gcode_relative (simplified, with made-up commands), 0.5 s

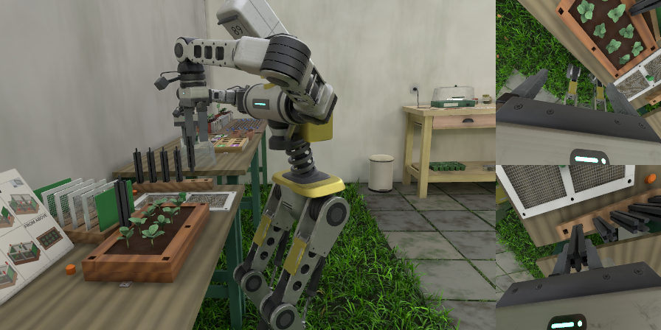R 241 -438 216, 0 0 -100, 84 -54 0, 26. L 376 146 333, 0 0 -100, 0 -100 0, 110. Base. Camera 627 1017 457, -40 -89 -23, -91 42 -5

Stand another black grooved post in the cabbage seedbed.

T1 G91 G1 X21.6 Y111.5 Z22.1 A0.2 B0.1 C0.5 S1.3
